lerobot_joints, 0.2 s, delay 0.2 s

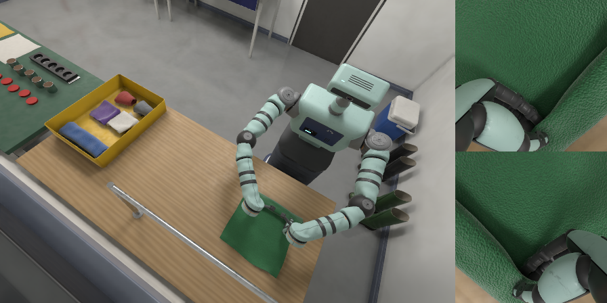R joints 90 30 -75 55 143 -121 84, 524 -88 837, -86 0 -51, 51 0 -86, 7, tips 13 29 105, 18 50 106, 4 49 105. L joints 90 29 -75 53 143 -123 84, 525 91 836, -86 1 -51, -51 0 86, 6, tips 12 -30 104, 17 -49 105, 3 -50 105. Torso joints 178. Base. Camera 940 -118 1832, -48 -21 -85, -53 84 10
{"right_j1.pos": 90.0, "right_j2.pos": 30.2, "right_j3.pos": -75.3, "right_j4.pos": 54.5, "right_j5.pos": 142.7, "right_j6.pos": -121.2, "right_j7.pos": 84.3, "right_grip.pos": 9, "right_thumb_x.pos": 12.7, "right_thumb_y.pos": 29.4, "right_thumb_z.pos": 104.6, "right_index_x.pos": 17.8, "right_index_y.pos": 49.7, "right_index_z.pos": 105.7, "right_middle_x.pos": 3.5, "right_middle_y.pos": 49.2, "right_middle_z.pos": 105.2, "left_j1.pos": 89.9, "left_j2.pos": 29.4, "left_j3.pos": -74.6, "left_j4.pos": 52.8, "left_j5.pos": 142.8, "left_j6.pos": -123.0, "left_j7.pos": 83.7, "left_grip.pos": 8, "left_thumb_x.pos": 12.3, "left_thumb_y.pos": -30.5, "left_thumb_z.pos": 104.0, "left_index_x.pos": 17.3, "left_index_y.pos": -49.4, "left_index_z.pos": 104.6, "left_middle_x.pos": 3.3, "left_middle_y.pos": -49.6, "left_middle_z.pos": 104.8, "t1.pos": 178.5, "forward.pos": 0.0, "left.pos": 0.0, "turn_left.pos": 0.0}

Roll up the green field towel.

{"right_j1.pos": 89.7, "right_j2.pos": 32.9, "right_j3.pos": -74.5, "right_j4.pos": 60.7, "right_j5.pos": 137.6, "right_j6.pos": -116.9, "right_j7.pos": 85.1, "right_grip.pos": 25, "right_thumb_x.pos": 12.6, "right_thumb_y.pos": 22.4, "right_thumb_z.pos": 104.5, "right_index_x.pos": 17.9, "right_index_y.pos": 56.4, "right_index_z.pos": 105.7, "right_middle_x.pos": 3.5, "right_middle_y.pos": 56.6, "right_middle_z.pos": 105.4, "left_j1.pos": 89.3, "left_j2.pos": 32.5, "left_j3.pos": -73.5, "left_j4.pos": 59.8, "left_j5.pos": 137.5, "left_j6.pos": -118.1, "left_j7.pos": 84.3, "left_grip.pos": 26, "left_thumb_x.pos": 12.5, "left_thumb_y.pos": -22.6, "left_thumb_z.pos": 104.7, "left_index_x.pos": 17.3, "left_index_y.pos": -56.4, "left_index_z.pos": 105.4, "left_middle_x.pos": 3.3, "left_middle_y.pos": -55.6, "left_middle_z.pos": 105.4, "t1.pos": 178.5, "forward.pos": 0.0, "left.pos": 0.0, "turn_left.pos": 0.0}
